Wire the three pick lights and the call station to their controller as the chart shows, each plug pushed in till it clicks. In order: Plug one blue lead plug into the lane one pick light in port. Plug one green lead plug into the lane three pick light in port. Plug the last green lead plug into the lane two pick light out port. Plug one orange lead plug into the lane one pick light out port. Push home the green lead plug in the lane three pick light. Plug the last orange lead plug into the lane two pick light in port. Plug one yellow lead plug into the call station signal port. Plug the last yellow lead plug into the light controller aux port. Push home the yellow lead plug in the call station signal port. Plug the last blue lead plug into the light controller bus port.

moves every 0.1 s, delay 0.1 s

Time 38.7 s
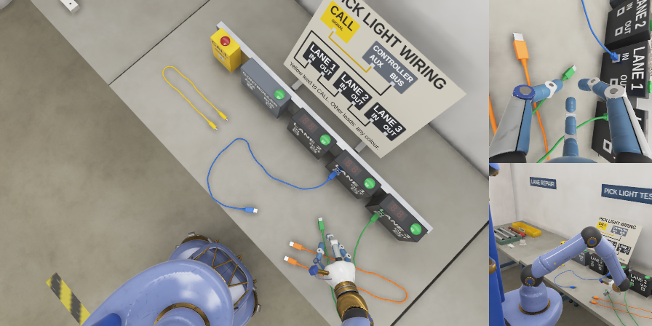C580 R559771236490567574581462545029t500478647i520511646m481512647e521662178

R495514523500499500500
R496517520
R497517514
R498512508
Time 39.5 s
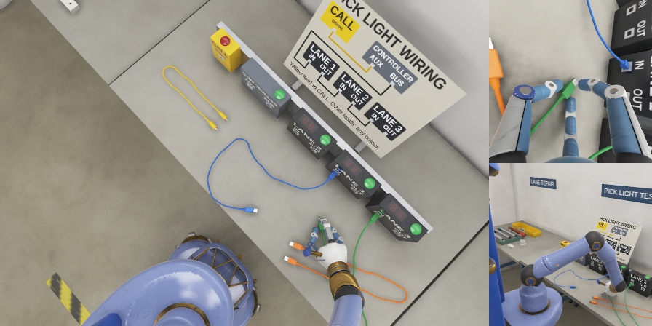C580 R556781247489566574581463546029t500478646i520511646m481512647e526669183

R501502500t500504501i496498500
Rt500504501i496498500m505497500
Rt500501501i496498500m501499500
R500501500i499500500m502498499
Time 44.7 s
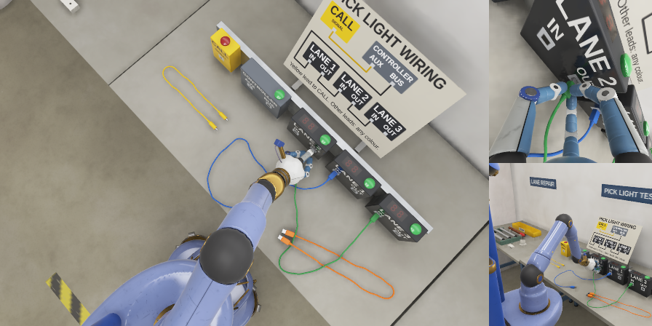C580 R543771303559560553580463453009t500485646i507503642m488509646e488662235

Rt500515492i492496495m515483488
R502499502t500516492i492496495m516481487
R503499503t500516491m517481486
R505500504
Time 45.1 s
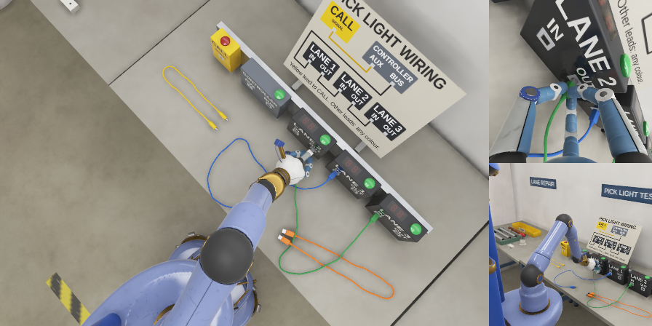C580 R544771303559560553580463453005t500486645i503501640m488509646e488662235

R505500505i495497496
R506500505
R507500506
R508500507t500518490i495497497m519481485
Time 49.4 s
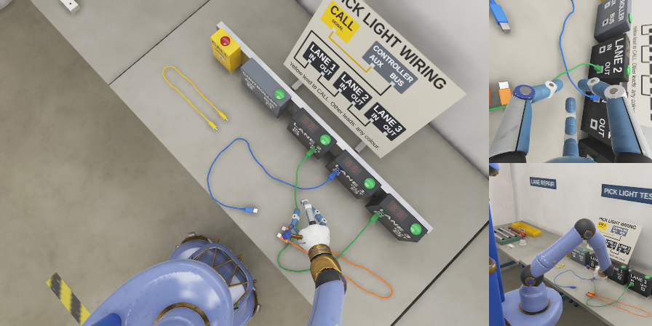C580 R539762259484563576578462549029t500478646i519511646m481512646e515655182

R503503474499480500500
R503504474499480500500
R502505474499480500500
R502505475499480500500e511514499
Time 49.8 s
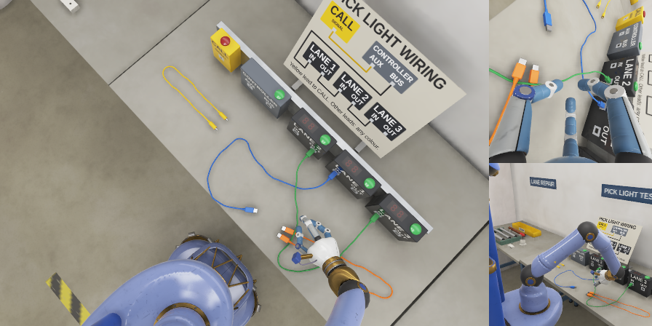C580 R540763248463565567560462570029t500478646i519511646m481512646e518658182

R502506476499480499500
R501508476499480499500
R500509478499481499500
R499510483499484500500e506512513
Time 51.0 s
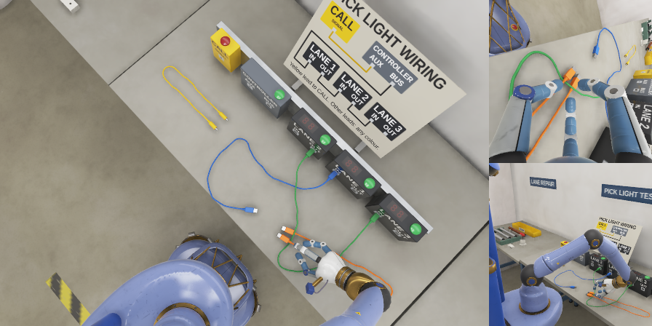C580 R538771231438567542521463590029t500478646i519511646m481512646e525669189

R495501503499499498500t500505500i496498500m504497500
R490503507497499496500t500511500i491495500m509495500
R483506511495499493500t500510500i490495500m510494500
R479510514495498492500t500506498i492496497m508495497
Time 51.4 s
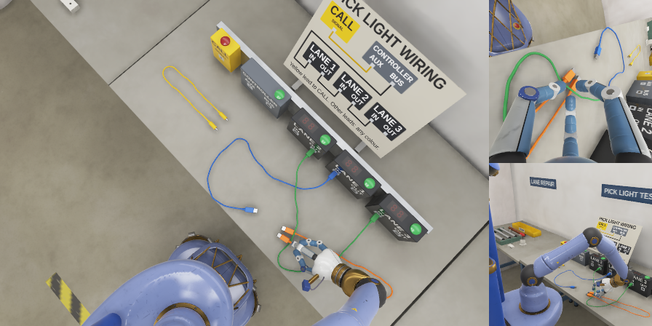C580 R535772233441570539519464592016t500485647i514508647m486508647e523667190

R480513513496498494500t500501500i499500500m501499500
R486514509498499496500t500502499i497498499m503498499
R493511505t500510495i488493493m512493493
R496506502t500499500i501500500m499500500
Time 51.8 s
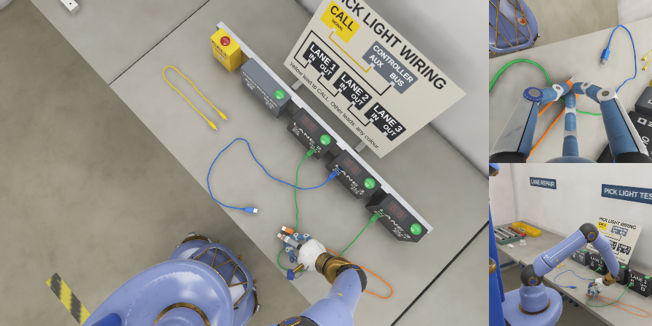C580 R528778237446576535514467593004t500490645i509505645m491505645e519664196

R496503501499502500500t500505498i494497497m506497497
R494501500499505500500t500498502i502502502m498502502
R491501501500509500500t500501500i497498499m504498499
R488500501500512500500t500507496i489493493m512493493
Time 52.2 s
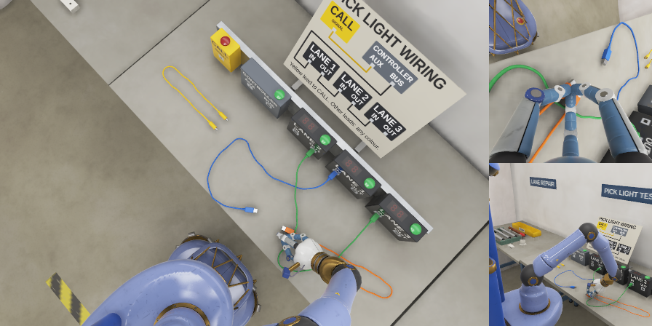C580 R526779238448577537519468593001t500493645i507505645m493505645e519663196

R487500502500513500500t500508496i487492492m513492492e496491489
R486500502500513500500t500502499i495497497m505497497
R487500501500513500500t500501500i497498499m503498499
R486500502500513500500t500497502i503502502m497502502
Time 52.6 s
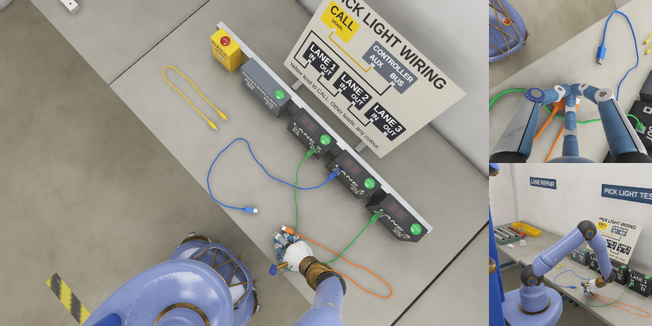C580 R521780239456577546536468588000t500492645i506503644m494504645e517659192

R487499502501513500500
R487499501501512500500
R490500500500509500500
R493499501500507500500
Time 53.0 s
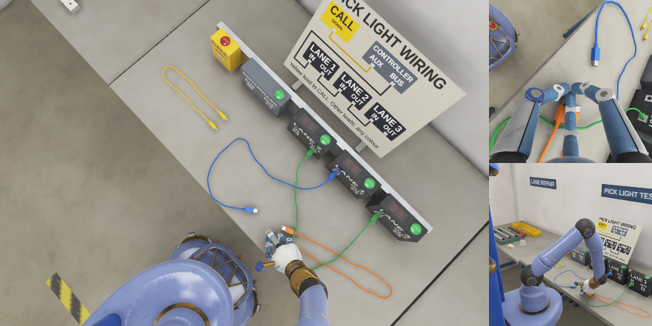C580 R515780239465576554551467579004t500490646i509505646m492505646e515656188

R496496501
R499493499t500497500i503502500m497502500
R502493496503500502500t500491500i507504500m492504500
R504494494506500504500t500488500i510506500m490506500
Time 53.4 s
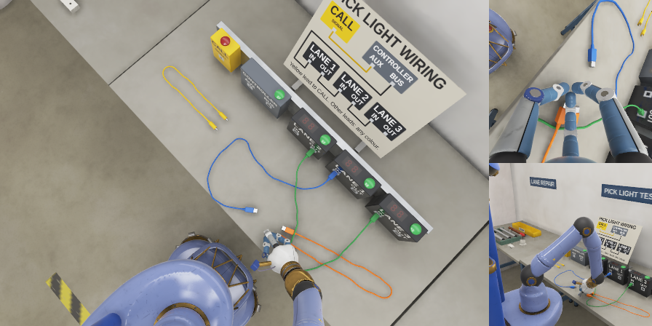C580 R514778239467576556555467577008t500488646i510506646m490506646e514654187

R505497492508500505500
R505498492508500505500
R503499495505500503500t500499500
hold
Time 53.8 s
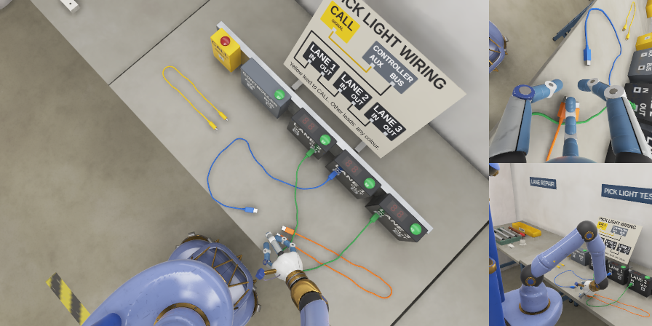C580 R516776236463567564558463573028t500477646i519511646m481511646e517657182

hold
R504497499499497499500t500503500i498499500m502498500
R510493497498494498500t500503499i497498499m503498499
R517490495496491497500t500510496i487493494m513492494e493493508
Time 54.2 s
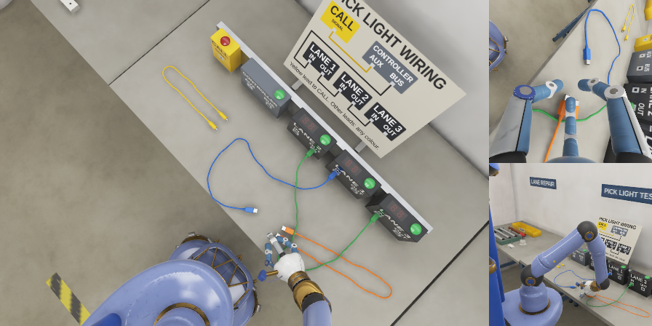C580 R517775236461568562555463575027t500479646i519511646m482511646e517657181

R524489494494489496500t500500501i499500500m501500500e493494511
R529490492493487495500t500505498i493496497m507496497e495497514
R530492492493486495500t500497502i505502503m495503503e499501514
R527495493494488495500
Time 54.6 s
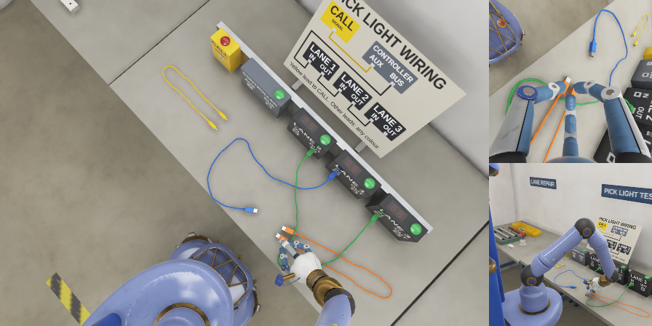C580 R528771232456575549539467586012t500484645i512507644m489507644e515655186

R520497494495491496500
R512498497497494497500i502501501
R508499498499497498500
R504500499499498499500
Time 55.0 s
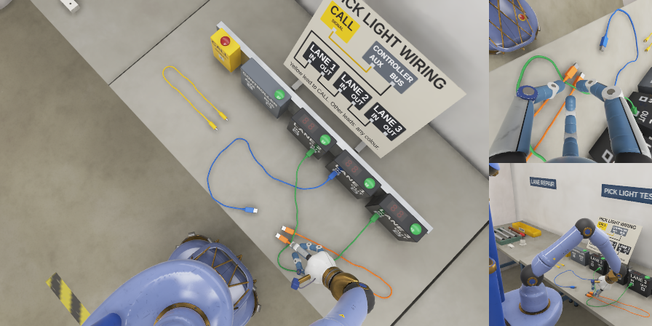C580 R535770230455580539527470592021t500481647i516509646m484509647e515656190

hold
R500500500
hold
hold
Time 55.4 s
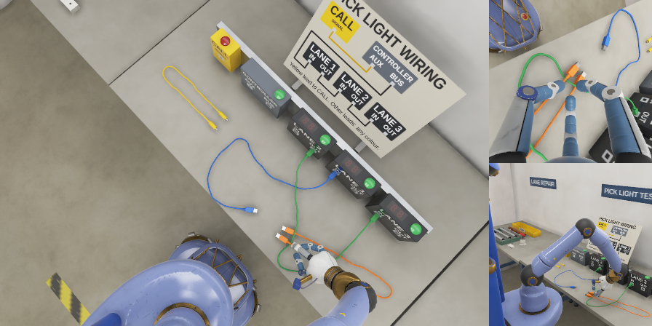C580 R536770230455581538526471592022t500481647i516509646m484509647e515656191

hold
R497501503500502499500
R493502505499504498500
R488504509498507497500
R485506512497510496500
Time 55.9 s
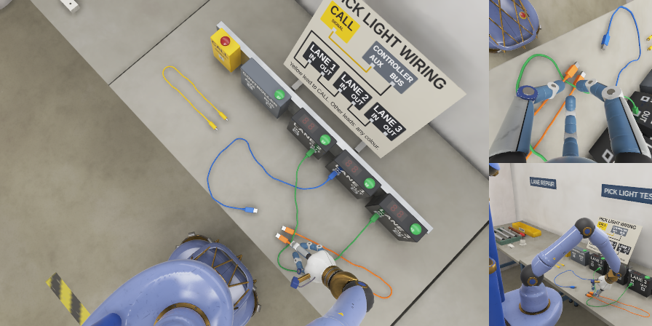C580 R535771231457582539528471592022t500481647i516509646m484509647e514655191

R483509513496512496500
R481512513495513496500
R484514510e497498504
R489514507499503499500e504505501
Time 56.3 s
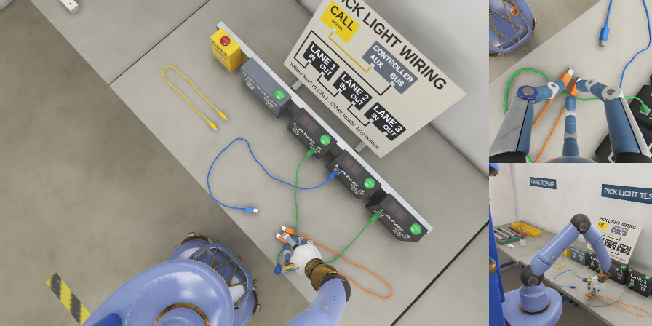C580 R528775237469586541541474587022t500481647i516509646m484510647e509651194

R494511504e505506501
R497506502e503504501
R499503501e503502501
R500502500t500503500i498499500m502499500e502501500
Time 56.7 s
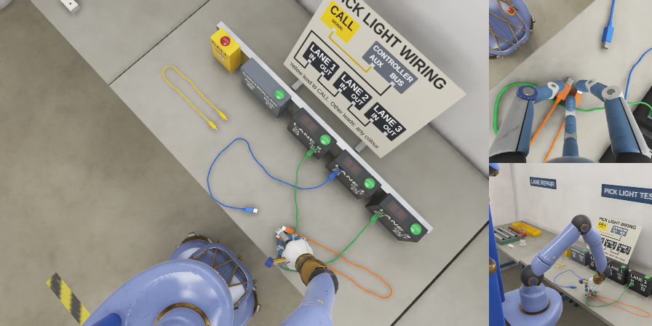C580 R525779239470587541544474586022t500481647i516509646m484510647e511653194

R501501499t500505500i496498500m504497500
R501501499t500503500
Ri499500500m501499500
Rt500505497i496498497m506496496
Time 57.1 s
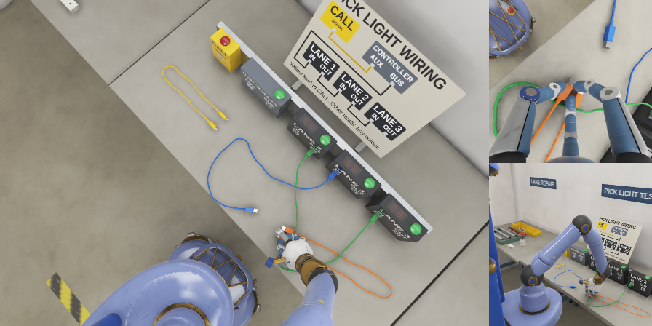C580 R525780238470586541543474586017t500484647i514508646m485509647e511653194

Rt500509495i491495494m511492493
Rt500511495i489493494m513490492
Rt500505498i496498498m505494497
Ri499499500m505494497
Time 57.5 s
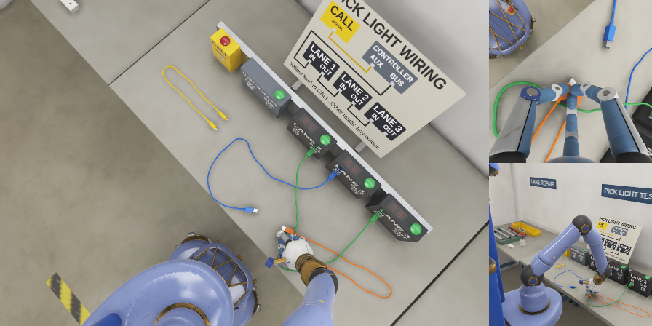C580 R525780238470586541543474586004t500489644i506503642m491509645e511653194

Rt500504498i499500500m506493496
R498500500t500505498i498499499m507492495
R496500501500501500500t500506497i497498498m508492494
R493500502
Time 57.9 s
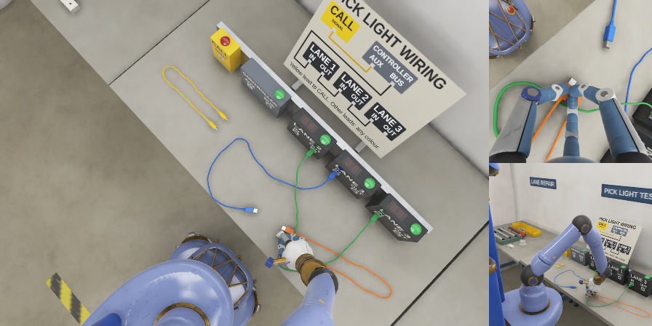C580 R525780238470587541543474586003t500489644i505503642m492509644e511653194

R491499503500502500500
R489499504500503500500
R487499504500503500500
R487499504500503500500t500503499i501502501m501494499
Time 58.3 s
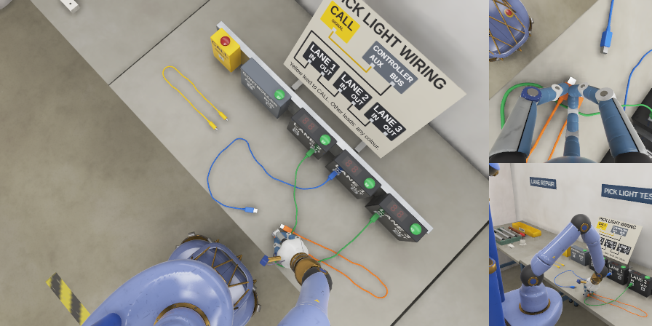C580 R522780239471587541546474585002t500489645i505502641m494509643e510652194

R488500504500503500500t500501500i504504503m497496501
R488501504500503500500
R487501504500503500500t500501500
R488501504t500501499i500500499m501495498
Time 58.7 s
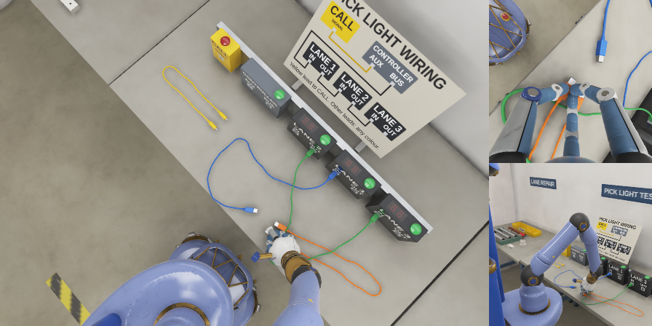C580 R516780241474587542550474583006t500489645i508504643m492509645e508650194

R491501503500501501500t500502499i498498499m503495497
R494501502500501501500t500501499i499499499
R497500501500501500500t500497500i503502501m498498499
R499499500502500501500t500493501i509505503m493500501
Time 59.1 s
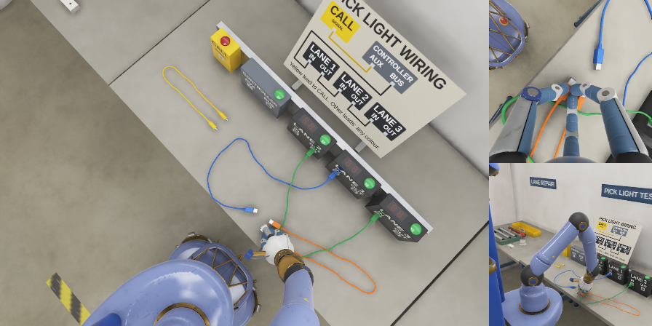C580 R512780242474587543552475582005t500489644i507504643m491509645e508650194

R500496499507500504500t500490503i512507504m489503503e511506483
R502494497511500506500t500491502m490504503
R505493492513500507500t500495501m494503501
R506494489513500508500m498501500
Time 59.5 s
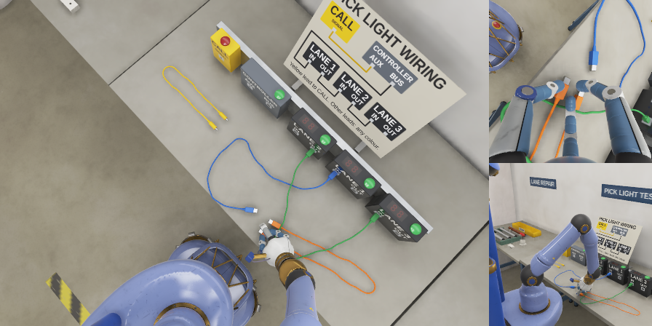C580 R512778242470581550554471579025t500479647i518510646m482510646e511652188

R508496487513500508500
R506498489510500506500
R503500495505500503500
hold
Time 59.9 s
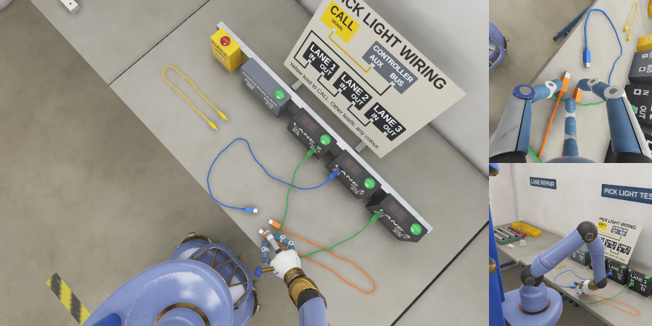C580 R515776238463568563557463573029t500477647i520511647m480511646e518657179

hold
hold
R499499501498498498500t500502500i498499500m502499500
R498498503495495497500t500503499i496498498m503498499
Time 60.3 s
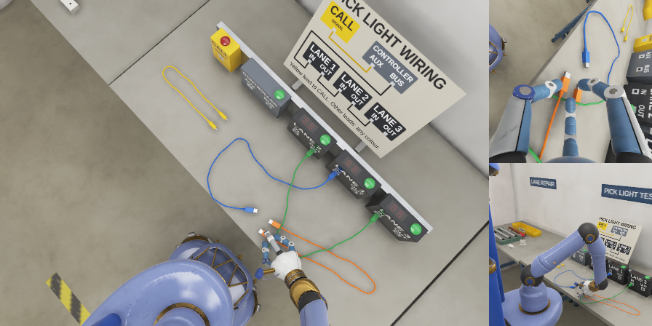C580 R515776237462567564557463573029t500477647i520511647m480511646e518658178

R497498505492492495500t500507497i491495496m508495496
R496498506490490493500t500501499i498499499m501499499
R496499507489489492500t500503499i496498499m504498499
R496500507489489491500t500505498i493496497m506497497
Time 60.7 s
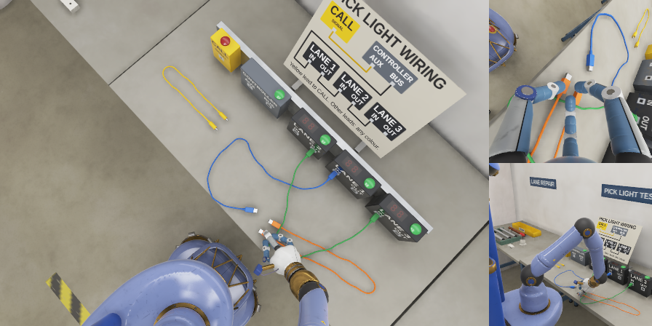C580 R513776239461576552547467582017t500482645i514508644m486508644e513653186

R496502506489489490500t500506498m507496497
R496504505490489491500t500496502i506503503m495503503
R496508505493492493500i509505504
R497512503496496496500
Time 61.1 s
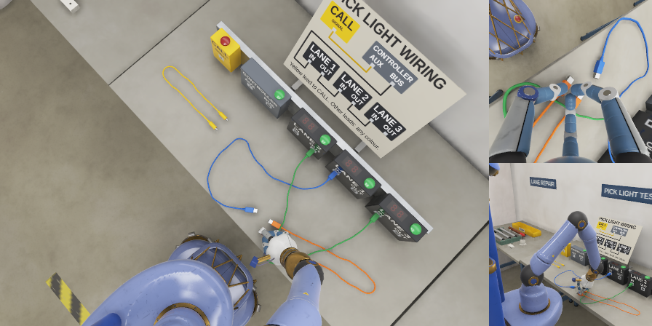C580 R512777241465587534528475593009t500485644i510506643m489506643e506649197

R498510501498498498500e504506504
R499506501
R499504500
Rt500502500i498499500m502499500
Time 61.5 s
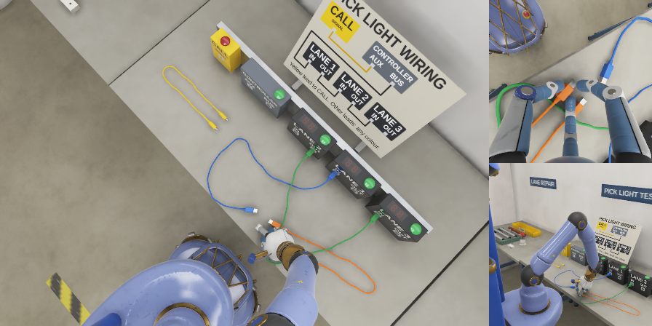C580 R511781242467590529523478595024t500480646i517510646m483510647e506651200

R501501499t500504500i496498500m504498500
Rm504497500
R501501499i496498500m504497500
Rt500503498i495497497m506496496
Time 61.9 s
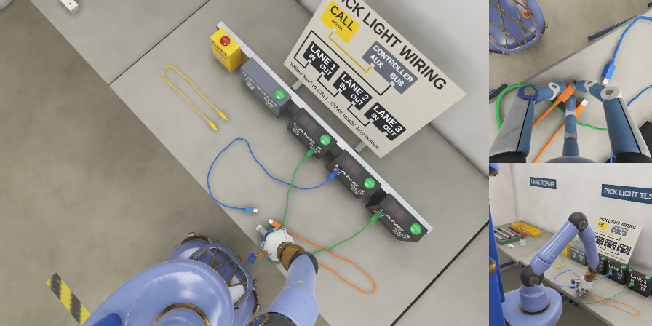C580 R511782242467590529523478595018t500483646i514508646m485509647e507651200

R500501500t500508496i490494494m512492493
Rt500512494i486492491m516489489
Rt500508496i495497497m509492494
Rt500509496i495497497m510491493
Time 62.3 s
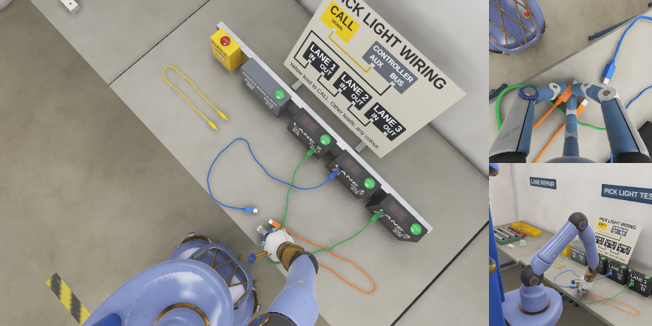C580 R511782242467590529524478595011t500484645i508505643m488509646e507651200

R501499500t500511495i493496496m512489492
R501494500t500512494i492495495m513488491
R501487501t500510495i495497497m510489493
R504481501500503500500t500507497i498498499m507490495
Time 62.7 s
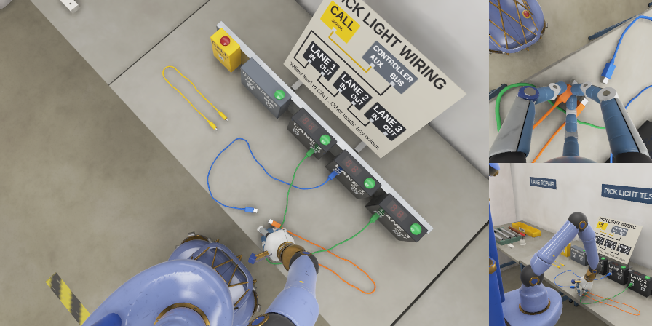C580 R511781242467590529524478595010t500485645i508505643m489509645e506651200

R507479502500507500500
R511482503500512500500t500508496
R513486503500516500500
R515490504500518500500
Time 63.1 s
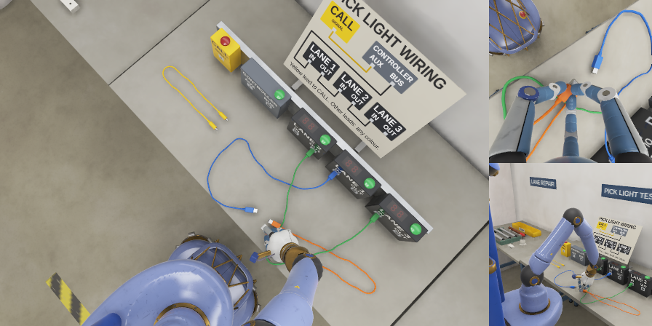C580 R514773243471590532533478592011t500484646i508505643m488508646e501646199

R517493505500518500500
R518496505500518500500i499498499m507489494e500499495
R517498505500518500500
R518499505500518500500t500509496
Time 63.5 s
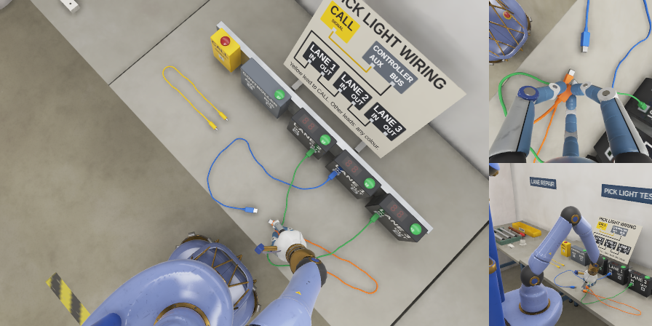C580 R522770245480590539556478580011t500484646i508505643m488508646e499644197

R518500506500518499500t500510495i498499499m507489494
R518501505500519499500i499500500
R518501505500519500500i499499500m507488494
R517500505500518500500t500511494i497498498m509487492
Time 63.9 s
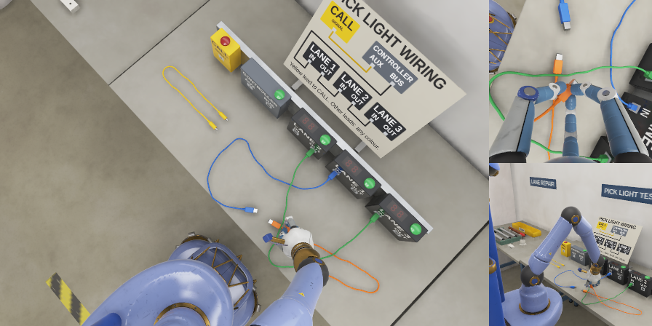C580 R530770247491590543576478562011t500484645i508504643m487508646e499644197

R518501506500518499500t500510495i499499499m508488493
R517501506500518499500i501500500m507489494
R517502505500518499500i501499500m508488493
R518502505500519499500i501500501m507489494e504503501
